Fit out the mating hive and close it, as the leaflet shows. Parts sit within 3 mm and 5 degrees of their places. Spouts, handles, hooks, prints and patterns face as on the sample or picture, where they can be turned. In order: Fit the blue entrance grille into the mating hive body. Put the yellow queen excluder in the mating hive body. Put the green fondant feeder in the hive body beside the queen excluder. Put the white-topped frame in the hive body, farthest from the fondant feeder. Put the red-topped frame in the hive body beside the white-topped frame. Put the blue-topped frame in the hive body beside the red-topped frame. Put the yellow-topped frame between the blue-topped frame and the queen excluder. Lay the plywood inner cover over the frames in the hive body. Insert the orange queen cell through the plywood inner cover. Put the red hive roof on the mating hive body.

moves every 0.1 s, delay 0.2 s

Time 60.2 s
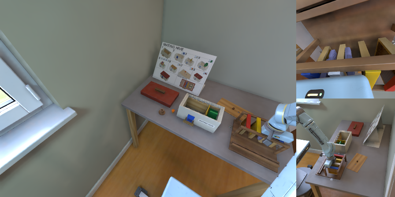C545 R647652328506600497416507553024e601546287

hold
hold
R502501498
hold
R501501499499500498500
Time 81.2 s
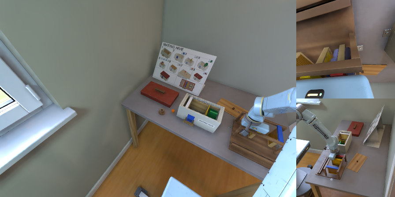C545 R627653340502600500415502553014e594545291

hold
hold
R500498500
R500495500
R500492500
R500489500
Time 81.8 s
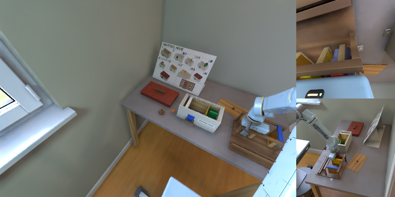C545 R627653340502600500415502553013e594545291

R500485500
R500483500
R500481500
R500479500
R500479500
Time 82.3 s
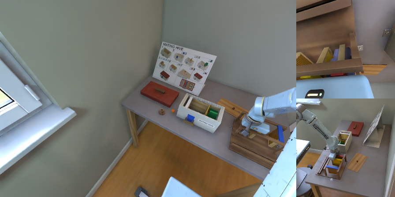C546 R627653339502600500415502553014e594545290

hold
hold
R500479500
hold
hold
hold
hold
hold
R500479500501500499500
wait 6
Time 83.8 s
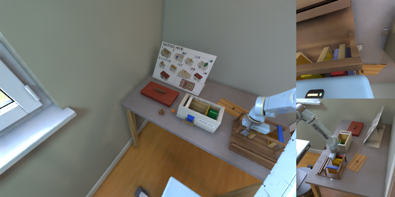C546 R627652339500600500415500553013e594544290

hold
R501479500
hold
hold
hold
hold
hold
hold
hold
R501479500
hold
hold
hold
hold
hold
hold
hold
hold
R501479500
hold
hold
hold
hold
hold
hold
R501478500
R501477500
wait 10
R501477500
hold
hold
hold
hold
hold
hold
hold
hold
hold
R501477501
hold
hold
hold
hold
